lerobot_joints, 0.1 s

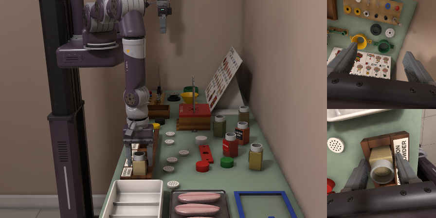R joints 63 76 -4 109 -34 0 -119, 219 -497 74, 0 1 -100, -100 1 0, 56. L joints 54 17 13 110 0 40 -54, 271 477 378, 0 0 -100, 0 100 0, 94. Torso joints 890. Base. Camera 356 -1726 649, -4 95 -31, 100 3 -3
{"right_j1.pos": 62.9, "right_j2.pos": 75.9, "right_j3.pos": -4.3, "right_j4.pos": 109.1, "right_j5.pos": -33.9, "right_j6.pos": -0.4, "right_j7.pos": -118.6, "right_grip.pos": 60, "left_j1.pos": 54.0, "left_j2.pos": 17.1, "left_j3.pos": 12.6, "left_j4.pos": 109.9, "left_j5.pos": 0.0, "left_j6.pos": 40.4, "left_j7.pos": -54.1, "left_grip.pos": 100, "t1.pos": 890.0, "forward.pos": 0.0, "left.pos": 0.0, "turn_left.pos": 0.0}

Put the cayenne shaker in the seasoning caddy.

{"right_j1.pos": 62.9, "right_j2.pos": 74.5, "right_j3.pos": -5.0, "right_j4.pos": 111.0, "right_j5.pos": -34.1, "right_j6.pos": -0.2, "right_j7.pos": -118.5, "right_grip.pos": 60, "left_j1.pos": 54.1, "left_j2.pos": 17.2, "left_j3.pos": 12.7, "left_j4.pos": 109.8, "left_j5.pos": 0.0, "left_j6.pos": 40.4, "left_j7.pos": -54.1, "left_grip.pos": 100, "t1.pos": 890.1, "forward.pos": 0.0, "left.pos": 0.0, "turn_left.pos": 0.0}
